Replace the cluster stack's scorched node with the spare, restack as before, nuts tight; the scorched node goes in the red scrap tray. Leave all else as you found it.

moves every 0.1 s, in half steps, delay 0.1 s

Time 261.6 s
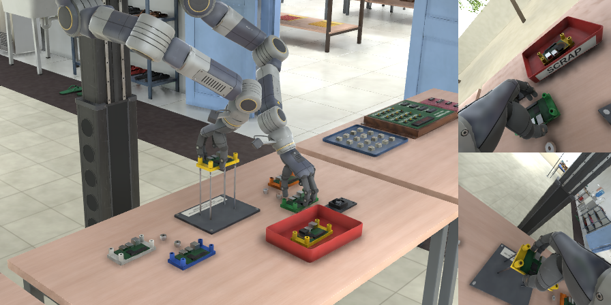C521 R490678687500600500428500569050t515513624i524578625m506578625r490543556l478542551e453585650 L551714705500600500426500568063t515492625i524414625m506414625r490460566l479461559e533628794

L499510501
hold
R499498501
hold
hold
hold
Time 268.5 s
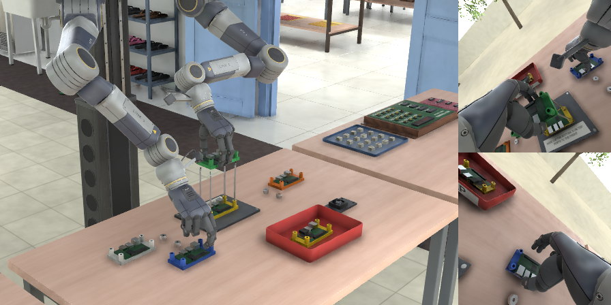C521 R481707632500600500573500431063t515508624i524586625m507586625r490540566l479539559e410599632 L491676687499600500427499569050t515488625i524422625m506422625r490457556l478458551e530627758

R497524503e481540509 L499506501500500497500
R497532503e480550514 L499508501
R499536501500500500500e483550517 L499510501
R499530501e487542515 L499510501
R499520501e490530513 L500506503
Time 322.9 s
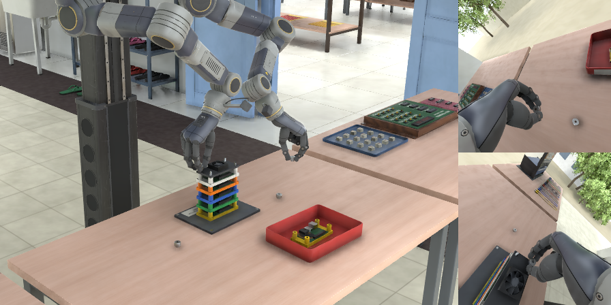C521 R481680684500600500432500426012t515533625i524559626m507561626r490540566l479539560e463580661 L549691730500600499400500500009t516465625i524441625m506440625r490457556l478458551e539614803

R497500500500520500500t501510496i499496498m499494498r500500497l500500497 Lt500487496
R497500500501556499500l501500497
R496500501501592499500t501510497i499495499m500494498r500500497
R494498500500610500500r500500497l501501498
R494498500500612500500i499494498l500500498
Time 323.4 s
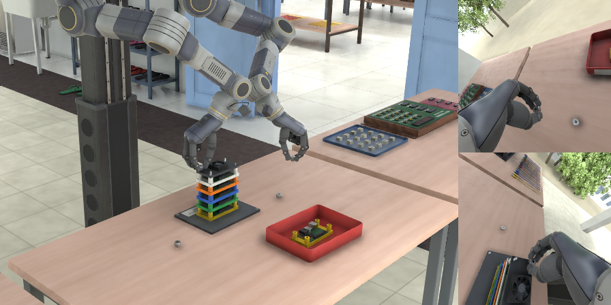C521 R482680684500600500408500461009t515535624i524559625m506559625r490540563l479539557e461584658 L549691730500600499400500500009t515465625i524441625m506440625r490457556l478458551e539614803

R496500501500612500500t501511497r500500497l500500498
R496500501500612497500r500501497l500500498
R497498500500610497500
R499498501500610500500t501510497i499496499r500501498l500501498
R499500501500612500500
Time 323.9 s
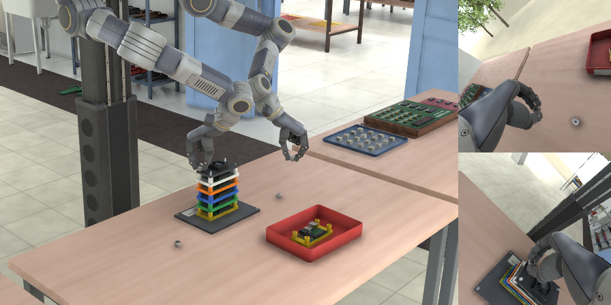C521 R481680684500600499416501554009t515534624i524558625m507559626r490540559l479540554e446589644 L549691730500600499400500501009t515465625i524441625m506440625r490457556l478458551e539614803

R499500501501612499500
R497498500500612497500r499501499l500501499
R499498501499610499500
R499500501500608500500
R499500501501604499500t501511497i499495498r500502499l500500499
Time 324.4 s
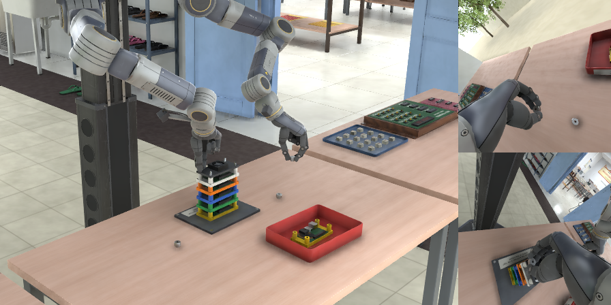C521 R481680684500600499516501599009t515534624i524558626m507559626r490542557l478542552e421587633 L549691730500600500400500501009t515465625i524441625m506440625r490457556l478458551e539614803

R499498501500576497500t502512496
R501498501500540497500t502513496i499494498m499494497
R501498501500522500500t503514496m499493497
R501498501500520500500t502514496
R501498501499520499500
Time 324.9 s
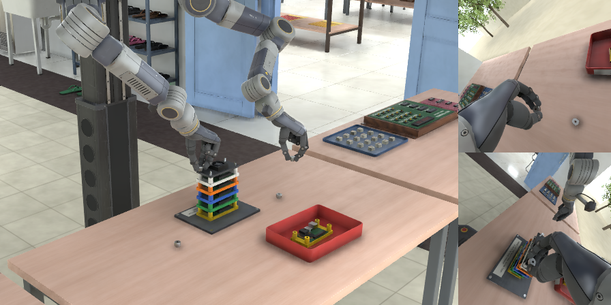C521 R481680684500600500569500572009t515534624i524558625m506558625r490543556l478542551e418576632 L549691730500600500400500500009t515465625i524441625m506440625r490457556l478458551e539614803

R500498503499520499500m500495498
R500500503500520500500
R500498503500520500500
R500498503500520500500
R501498501500518500500e522484512
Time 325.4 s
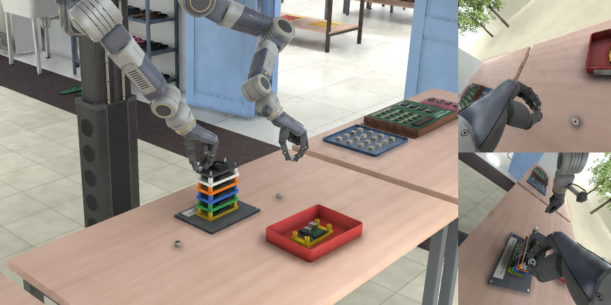C521 R481680684500600500581500559009t516534625i524558625m506558625r490543556l478542551e426568635 L549691730500600500400500501009t515465625i524441625m506440625r490457556l478458551e539614803

R501498501499520499500e510496504
R503498503500538497500e506504500
R501498501500560500500e514512503
R501498501500574500500e510532499
R501498501499588499500e499568490
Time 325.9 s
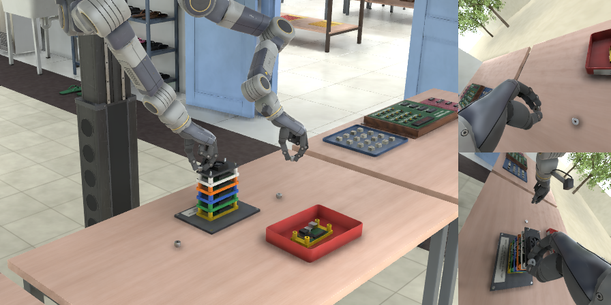C521 R481680684500600501596500527009t516534625i524557625m506558625r490543556l478542551e430567637 L548691730500600500400500500009t515465625i524441625m506440625r490457556l478458551e539614803

R501498501500602500500
R501500501500610500500e535596511
R501500501499612501500
R501498501499614501500e546604536
R500498500499614499500e544594543
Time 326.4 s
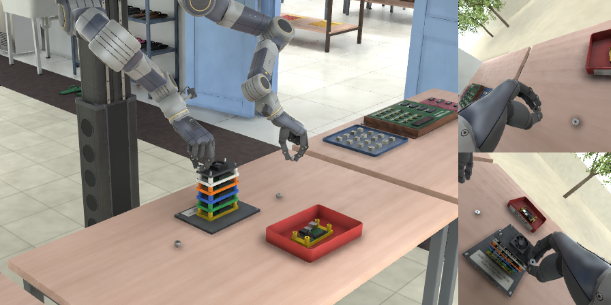C521 R481680684500600500578500438009t515534625i524557625m506558625r490543556l478542551e435590638 L549691730500600500400500500009t515465625i524441625m506440625r490457556l478458551e539614803

R500500500499610499500e543576548
R500500500500602500500
R499498501500568500500e515542530
R497500500500528500500 Lt499487496
hold
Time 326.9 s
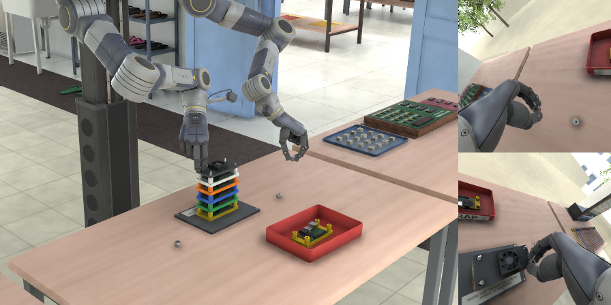C521 R481680685500600500502500400009t515534625i524557625m506558626r490543556l478542551e444609649 L549691730500600499400500500009t515465625i524441625m506440625r490457556l478458551e539614803

hold
Rt502512496m500496498
R499498499500496500500t501505498i499498499m500498499 Lt501491497i499503499m500506497
R499498499500490500500t500499500i500501500m500501500
R497500500500478500500t500498500i500502500m500502500
